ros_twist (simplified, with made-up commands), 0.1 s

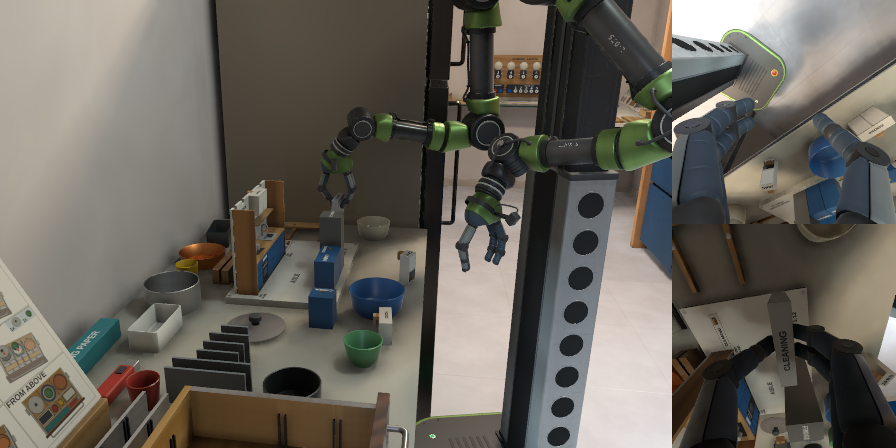R 438 -233 158, -3 0 -100, -95 32 2, 12, tips 0 -15 144, 12 14 147, -12 15 146. L 172 221 150, 0 0 -100, 87 49 0, 65, tips 0 42 145, 12 -40 146, -12 -41 147. Base. Camera 596 1382 640, -9 -94 -32, -100 10 0

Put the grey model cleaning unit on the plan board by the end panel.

right_twist: {linear: {x: 0.247, y: -0.030, z: 0.011}, angular: {x: 0.00, y: 0.03, z: 0.08}}
right_gripper: {position: 0.000}
right_thumb: {thumb_x: 0.000, thumb_y: 0.000, thumb_z: 0.000}
right_index: {index_x: 0.000, index_y: 0.000, index_z: 0.000}
right_middle: {middle_x: 0.000, middle_y: 0.000, middle_z: 0.000}
left_twist: {linear: {x: 0.000, y: 0.000, z: 0.000}, angular: {x: 0.00, y: 0.00, z: 0.00}}
left_gripper: {position: 0.065}
left_thumb: {thumb_x: 0.000, thumb_y: 0.000, thumb_z: 0.000}
left_index: {index_x: 0.000, index_y: 0.000, index_z: 0.000}
left_middle: {middle_x: 0.000, middle_y: 0.000, middle_z: 0.000}
cmd_vel: {linear: {x: 0.000, y: 0.000}, angular: {z: 0.00}}
